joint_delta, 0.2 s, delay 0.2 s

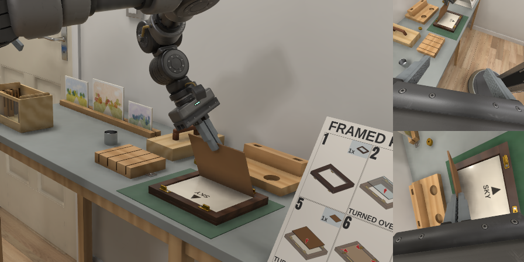R joints 101 34 -129 92 -80 -17 86, 565 -454 132, 15 -53 -83, -86 34 -37, 2. L joints 79 46 -66 106 -60 27 -122, 506 125 303, -7 -81 -58, -98 15 -9, 110. Torso joints 768. Camera -574 -896 525, 88 38 -29, 41 -91 4

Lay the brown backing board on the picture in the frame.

R500501500502501498502540
